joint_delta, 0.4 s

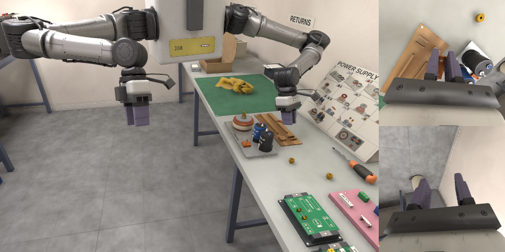R joints 94 68 -97 124 -113 78 -43, 485 -329 1110, 40 -8 -91, 90 24 37, 46. L joints 61 61 -86 125 -134 74 88, 442 268 954, 35 2 -94, 28 -96 9, 16. Torso joints 503. Base. Camera 1048 -411 1429, -79 33 -52, 38 92 0

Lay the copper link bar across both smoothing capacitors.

L571360484461623572309493 B500500500
